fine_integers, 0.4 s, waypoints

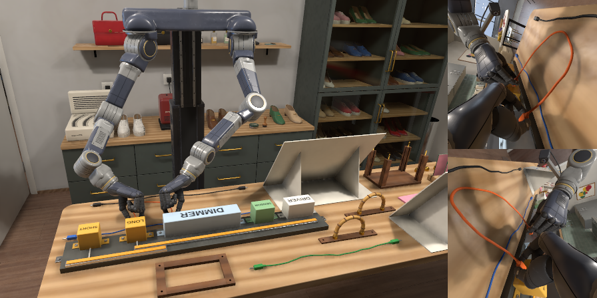R 556 -287 45, 49 7 -87, 0 100 8, 0, tips 15 36 124, 16 58 125, 6 44 65, -10 41 58, -21 40 53. L 554 -169 45, 52 -6 -85, -1 100 -8, 1, tips 15 -34 123, 16 -55 125, 6 -44 67, -10 -40 59, -21 -40 53. Base. Camera 1483 -262 704, -88 25 -41, 27 96 3
55585,-28687,4462,236,26330,1083,0,1527,3586,12359,1595,5764,12459,607,4370,6541,-968,4128,5778,-2141,4045,5277,55399,-16896,4489,-403,25925,-1011,128,1504,-3360,12322,1617,-5533,12486,599,-4443,6691,-962,-4022,5855,-2103,-3958,5306,0,0,0

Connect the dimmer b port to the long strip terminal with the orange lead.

55578,-28680,4471,235,26331,1080,53,1725,5202,11787,1878,4119,11789,611,4477,6260,-1001,4176,5660,-2159,4188,5067,55327,-16784,4461,-407,25928,-1005,0,1714,-5001,11737,1920,-3815,11764,600,-4449,6320,-960,-4150,5609,-2095,-4040,5175,0,4,2
